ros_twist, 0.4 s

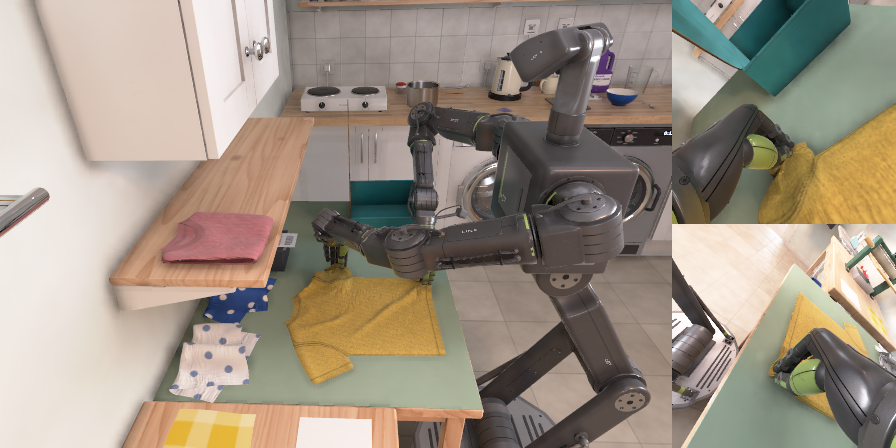R 245 -121 841, 0 -1 -100, 6 100 0, 0, tips 14 39 125, 22 50 126, 6 50 126, -12 47 121, -27 49 109. L 486 -180 851, -1 1 -100, 13 99 1, 0, tips 14 -44 124, 21 -51 126, 3 -46 125, -12 -47 122, -27 -49 109. Base. Camera 439 893 1625, 5 -86 -51, -100 -4 -3

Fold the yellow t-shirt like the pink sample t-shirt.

right_twist: {linear: {x: 0.000, y: -0.015, z: -0.003}, angular: {x: 0.00, y: 0.00, z: 0.00}}
right_gripper: {position: 0.000}
right_thumb: {thumb_x: 0.000, thumb_y: 0.000, thumb_z: 0.000}
right_index: {index_x: 0.000, index_y: 0.000, index_z: 0.000}
right_middle: {middle_x: 0.000, middle_y: 0.000, middle_z: 0.000}
right_ring: {ring_x: 0.000, ring_y: 0.000, ring_z: 0.000}
right_little: {little_x: 0.000, little_y: 0.000, little_z: 0.000}
left_twist: {linear: {x: 0.003, y: -0.025, z: -0.007}, angular: {x: 0.00, y: -0.01, z: -0.01}}
left_gripper: {position: 0.000}
left_thumb: {thumb_x: 0.000, thumb_y: 0.000, thumb_z: 0.000}
left_index: {index_x: 0.000, index_y: 0.000, index_z: 0.000}
left_middle: {middle_x: 0.000, middle_y: 0.000, middle_z: 0.000}
left_ring: {ring_x: 0.000, ring_y: 0.000, ring_z: 0.000}
left_little: {little_x: 0.000, little_y: 0.000, little_z: 0.000}
cmd_vel: {linear: {x: 0.000, y: 0.000}, angular: {z: 0.000}}
